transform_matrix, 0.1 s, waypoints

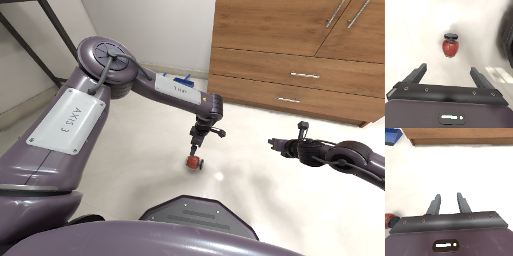R 534 -328 290, 70 0 -71, 0 -100 0, 40. L 495 46 246, 4 17 -98, -98 21 0, 110. Base. Head 9 49. Camera 130 10 794, 65 10 -75, 15 -99 0
right matrix: 0.710 0.004 0.704 0.534 0.001 -1.000 0.005 -0.328 0.704 -0.003 -0.710 0.290; gripper: 0.040
left matrix: -0.206 -0.978 0.038 0.495 -0.963 0.210 0.169 0.046 -0.173 -0.002 -0.985 0.246; gripper: 0.110
base: 0.000 0.000 0.000
head: 0.149 0.851

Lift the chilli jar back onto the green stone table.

right matrix: 0.710 0.004 0.704 0.534 0.001 -1.000 0.005 -0.327 0.704 -0.003 -0.710 0.269
left matrix: -0.206 -0.978 0.040 0.495 -0.963 0.210 0.167 0.046 -0.172 -0.004 -0.985 0.225
head: 0.152 0.851
